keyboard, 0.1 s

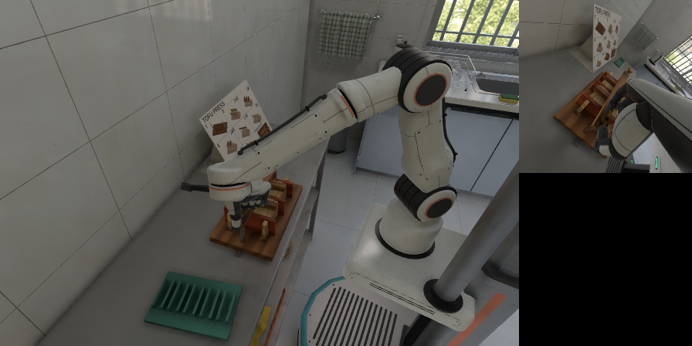R -52 659 613, 1 100 0, 23 0 97, 19, tips 24 39 154, 24 95 156, 9 64 89, -14 61 79, -31 59 72. Base. Camera 799, 0 63 78, 100 0 0

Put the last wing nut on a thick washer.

> f1 e8 x15
